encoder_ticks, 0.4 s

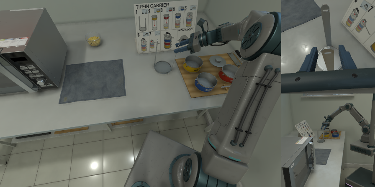R joints -5 39 4 86 59 69 60, 610 252 175, -10 82 -57, 99 13 0, 43. Torso joints 412. Base. Camera -14 180 649, 48 23 -85, 43 -90 0
1996,2494,2089,3027,2714,2838,2736,43,412,0,0,2048

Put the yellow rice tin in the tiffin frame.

2004,2483,2085,3023,2707,2855,2744,43,412,0,0,2048
